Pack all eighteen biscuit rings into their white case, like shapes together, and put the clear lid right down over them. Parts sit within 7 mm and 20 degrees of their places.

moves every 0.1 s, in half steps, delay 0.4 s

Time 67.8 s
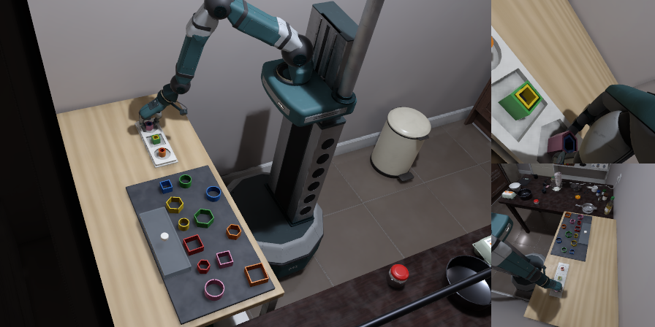C547 R446864626491597522409501459013t515526624i515565625m507543569e504728633

Rt500498500i500502500
Rt500496500i500504500
Rt500490500i500512500m500500501
Rt500489500i500513500m500500502
Rm500500504
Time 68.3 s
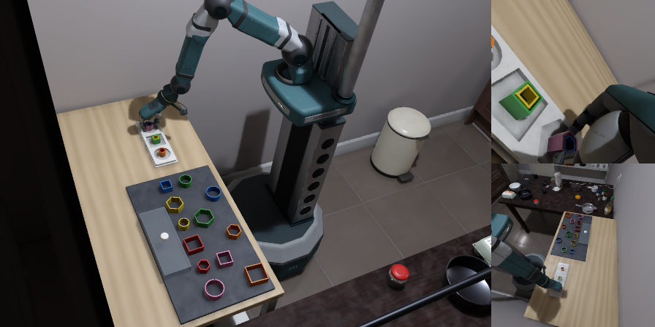C547 R446864626491597522409501459014t515525625i515566626m507543569e504728633

Rm500500504
Rm500500503
Rm500500502
R502482497
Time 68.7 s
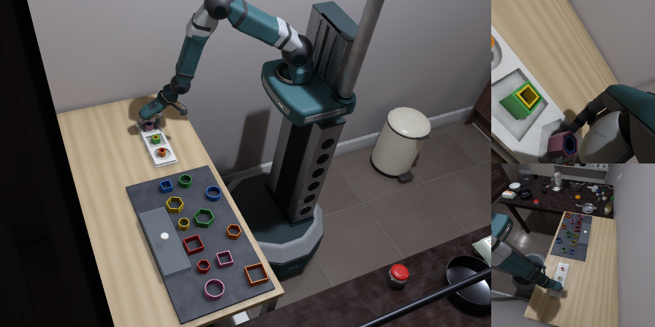C547 R446864626491597522409501459031t515515625i515579626m507543571e504728633

R504450491500498500500
R512434467500494500500
R528442430498486499500
R540464397497480498500
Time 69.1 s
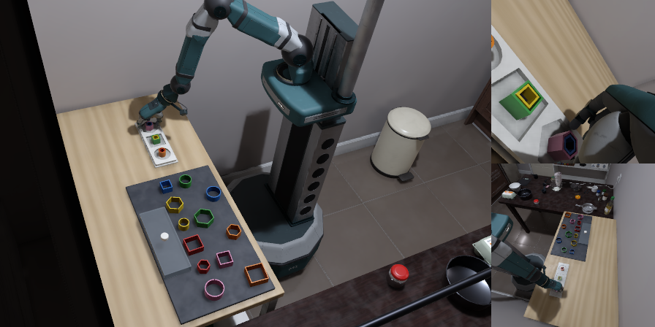C547 R446864626491597522409501459034t515513624i515580626m506543574e504727633

R546484382497478498500
R547496377497476498500
R548500375497476498500
R549500374497476498500
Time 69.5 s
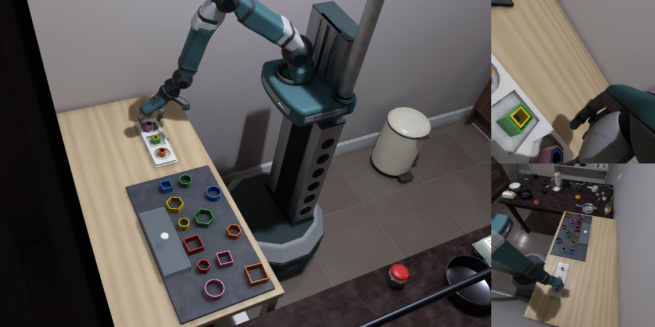C547 R450852617490597520412500453034t515513624i515580626m506543574e512718627

R550500372497476498500
R550500372497476498500
R552500373497476498500
R552500373497478498500
